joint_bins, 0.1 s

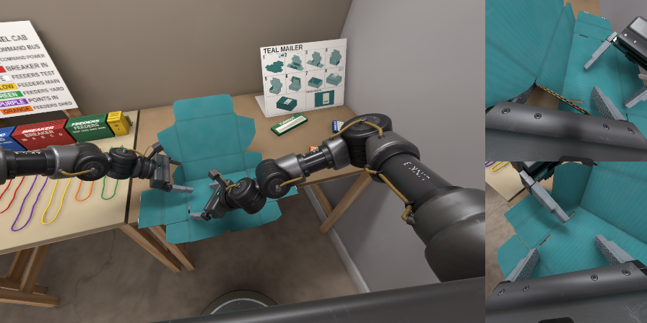R joints 73 15 -114 109 -13 -40 -89, 462 83 18, 37 65 -66, 87 -50 0, 110. L joints 85 40 -126 93 -4 19 -113, 551 139 37, 12 -79 -61, -99 -15 0, 103. Torso joints 781. Base. Camera 123 -9 612, 64 -7 -77, -11 -99 0

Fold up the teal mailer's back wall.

128 128 128 128 128 128 128 255 127 130 128 135 128 122 126 181 128 128 128 128
